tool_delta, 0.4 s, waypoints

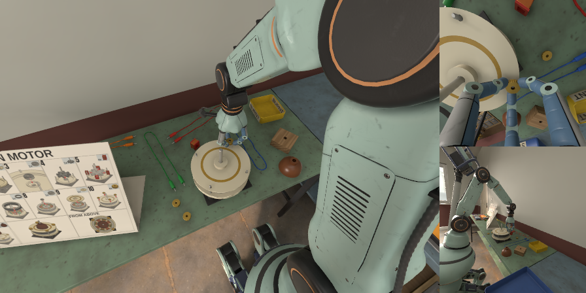R 35 518 388, 0 100 -1, 65 0 76, 19, tips 0 -17 146, 15 10 146, -16 7 146. Base. Head -25 55. Camera 623, 0 82 57, 100 0 0

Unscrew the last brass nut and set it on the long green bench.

R500500499500500396485t500512494i482488490m517493491 B500500500 E499500
